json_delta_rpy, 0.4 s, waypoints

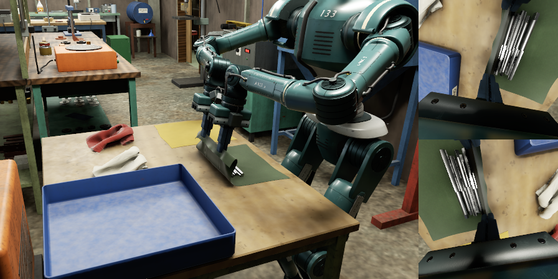R 435 -74 92, 20 0 -98, 98 1 20, 2. L 438 57 94, 22 0 -98, -98 1 -22, 2. Base. Camera 873 958 518, -37 -85 -37, -92 40 2

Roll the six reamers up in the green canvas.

{"right": {"position": {"x": 0.5, "y": -0.7, "z": 0.1}, "rotation": {"roll": -0.2, "pitch": 0.0, "yaw": 0.0}, "grip": 0.00}, "left": {"position": {"x": 0.4, "y": 0.9, "z": -0.5}, "rotation": {"roll": 0.2, "pitch": 0.0, "yaw": 0.0}, "grip": 0.00}, "base": {"forward": -0.2, "left": 0.1, "turn_left": 0.0}}
